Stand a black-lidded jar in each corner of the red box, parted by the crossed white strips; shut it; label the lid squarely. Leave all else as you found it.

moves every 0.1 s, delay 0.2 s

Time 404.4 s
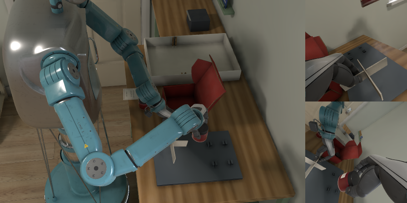C548 R544745442529596506527486595046t515513624i521574625m504574626e467722384 L522791472497594465401493491000t515460624i521447626m503448625e475738557

L509482547500498501500e503494544
L512490552500497501500e499494545
L514497554e494496545
L515500555500498500500e489499544
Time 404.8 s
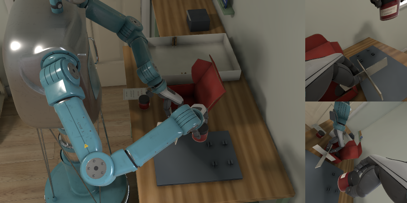C548 R544745442529596506527486595046t515513624i521574625m504574626e467722384 L524781488497594465401493488000t515460624i521447626m503448625e476735574

L515505555e486499542
L514507555e486496540
L513507550e487493535
L511506542e489493528
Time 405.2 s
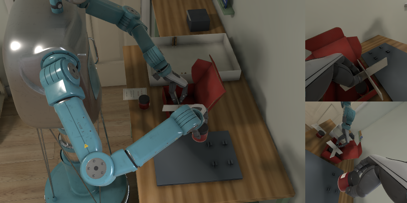C548 R544745442529596506527486595046t515513624i521574625m504574626e467722384 L530782511498594465401493486000t515460624i521447626m503448625e471734592

L509504530
L506503519
L503501509
hold
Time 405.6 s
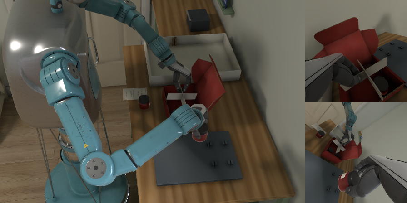C548 R544745442529596506527486595046t515513624i521574625m504574626e467722384 L534784527498594465401493486000t515460624i521447626m503448625e467731600

hold
L500500500
hold
L500501500500500499500
L500501500500500497500
L500503500500500494500
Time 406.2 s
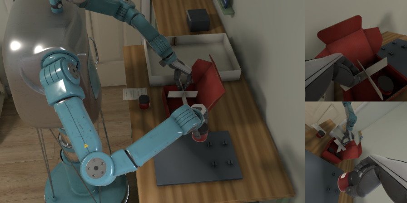C548 R544745442529596506527486595046t515513624i521574625m504574626e467722384 L535784528499594465401493486000t515460624i521447626m503448625e467731601

L501504501500500491500
L502508501500500491500
L503512501500500492500
L502518501500500494500
